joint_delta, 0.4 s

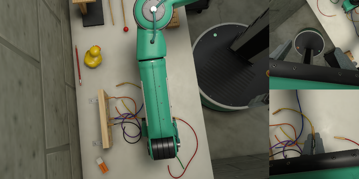R joints 79 23 -100 68 -91 103 8, 620 -213 81, -40 -32 -86, -63 78 0, 6. L joints 110 19 -85 100 -70 97 -97, 501 -2 424, 0 0 -100, 0 -100 0, 110. Torso joints 669. Camera 713 -233 964, -13 -11 -99, -62 79 -1

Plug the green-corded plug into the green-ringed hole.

R549519449602402487269494
